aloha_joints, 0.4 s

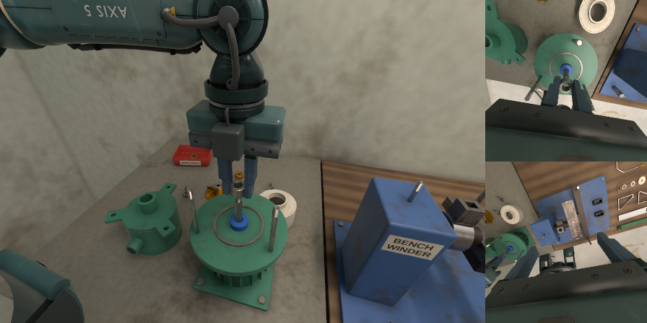R joints 152 29 -123 76 -41 107 -142, 422 -201 382, 0 0 -100, 0 -100 0, 110. L joints 134 39 -104 119 -54 88 -99, 332 124 210, 1 0 -100, 10 -99 0, 22. Torso joints 293. Base. Head 21 34. Camera 112 32 419, 77 30 -57, 36 -93 0
[2.332, 0.683, -1.813, 2.076, -0.948, 1.528, -1.733, 0.20, 2.648, 0.507, -2.144, 1.319, -0.719, 1.866, -2.477, 1.00, 0.293, 0.000, 0.000, 0.000, 0.369, 0.601]

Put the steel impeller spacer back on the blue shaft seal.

[2.320, 0.683, -1.819, 2.086, -0.962, 1.515, -1.727, 0.00, 2.647, 0.508, -2.144, 1.320, -0.719, 1.865, -2.476, 1.00, 0.293, 0.000, 0.000, 0.000, 0.369, 0.601]
